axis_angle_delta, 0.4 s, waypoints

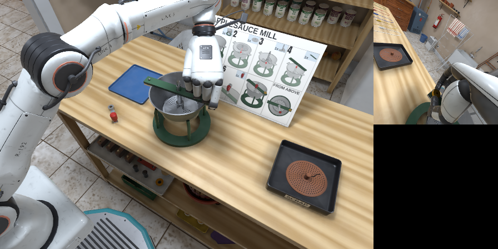R 651 -191 178, -4 -3 -100, -79 -61 5, 8, tips 25 45 154, 25 86 156, 9 64 89, -14 60 79, -31 59 72. Base. Camera 212 -464 729, 46 40 -79, 62 -79 -3

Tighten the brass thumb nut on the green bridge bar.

position: -0.1 0.0 0.2; rotation: 0.01 0.01 1.00 17.4; gripper: 1.3; thumb: 0.0 -0.4 -0.1; index: 0.0 0.3 -0.1; middle: 0.0 0.0 0.0; ring: 0.0 0.0 0.0; little: 0.1 0.0 0.0
base: 0.0 0.0 0.0
